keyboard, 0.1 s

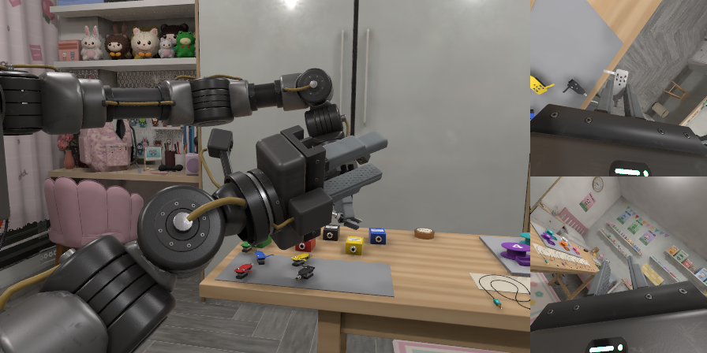R 109 48 445, 88 -28 38, -4 -85 -53, 32. L 160 204 836, 16 86 -48, 22 -51 -83, 19. Camera 348, 0 15 99, 100 0 0

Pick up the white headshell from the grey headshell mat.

L> a7 r15 s11 k3 q6 j6 x19
